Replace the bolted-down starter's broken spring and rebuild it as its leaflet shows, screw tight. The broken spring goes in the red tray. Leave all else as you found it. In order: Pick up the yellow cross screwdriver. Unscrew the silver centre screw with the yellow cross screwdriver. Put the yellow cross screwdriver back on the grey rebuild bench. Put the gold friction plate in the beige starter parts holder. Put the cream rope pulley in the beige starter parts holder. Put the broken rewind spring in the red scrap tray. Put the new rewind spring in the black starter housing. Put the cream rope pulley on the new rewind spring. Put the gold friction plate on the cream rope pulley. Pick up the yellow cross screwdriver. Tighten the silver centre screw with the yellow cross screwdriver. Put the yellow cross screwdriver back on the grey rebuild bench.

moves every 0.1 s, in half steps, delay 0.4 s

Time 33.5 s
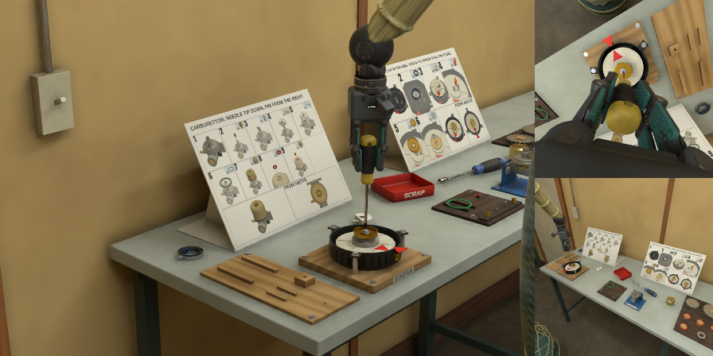C520 R552643684500600500400500494031e623494649

R502506502500498500500
R500510500500488500500
R500510500500472500500e508508531
R500508502500438500500e525512556
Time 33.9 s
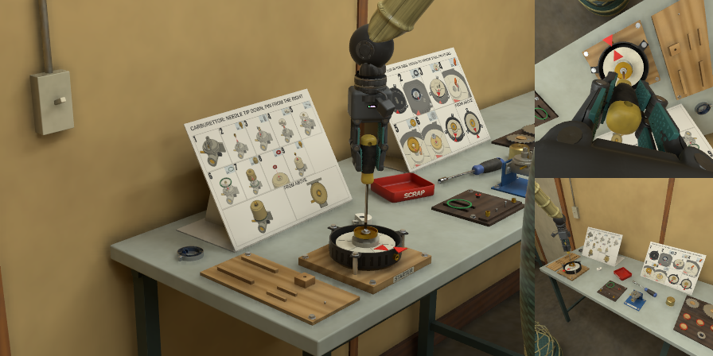C520 R552643685500600500400500494031e624494650

R500510502500406500500e542520582
R501510504498392500500
R501508504498388500500
R501508504498388500500
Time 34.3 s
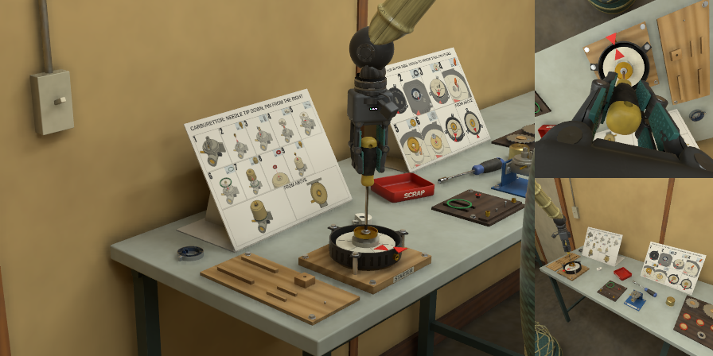C520 R552644685501600501402501478031e624495653

R498508502498388500500e547544599
R498508502498388500500e545552599
R498508502498388500500e543556596
R498508502498386500500e539560590
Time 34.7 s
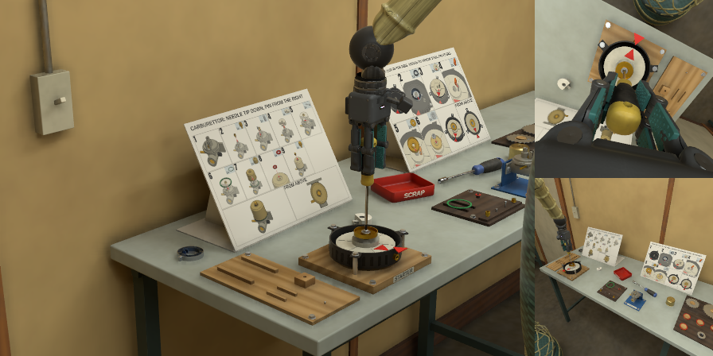C520 R552644685501600501448501415031e634499670

R496508503498386500500e534562583
R496508503498388500500e531564576
R496506501500388500500e528564570
R498506500500388500500
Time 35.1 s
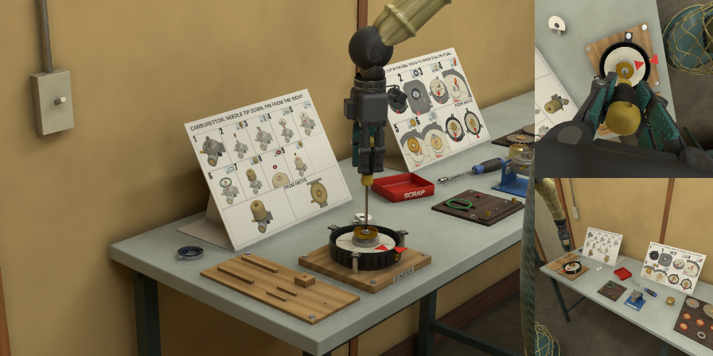C520 R552644685501600501528501404031e643509689

R498506500498388500500
R498506498498388500500
R497506496500388500500e515558548
R498506498498388500500
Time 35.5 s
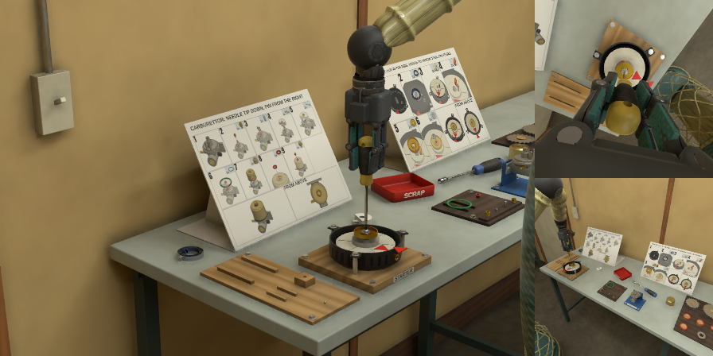C520 R551644685501600501590499457031e650521704

R500506498498388500500
R502506498498388500500
R502506498500390500500e510548533
R502506498500392498500
